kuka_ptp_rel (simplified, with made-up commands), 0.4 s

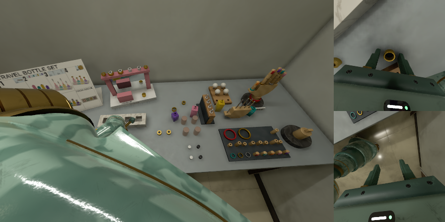R joints 83 84 -87 126 117 -102 43, 331 -378 273, -1 0 -100, 51 -86 0, 54. L joints -39 24 7 124 53 -99 31, 155 341 16, 1 -1 -100, -13 -99 1, 50. Torso joints 439. Base. Head 35 56. Camera 94 41 664, 46 32 -83, 57 -82 0

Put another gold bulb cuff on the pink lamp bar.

L: PTP_REL {A1 -0.02, A2 -0.04, A3 -0.08, A4 0.05, A5 -0.05, A6 -0.09, A7 0.10}
L: GRIP(20.7)
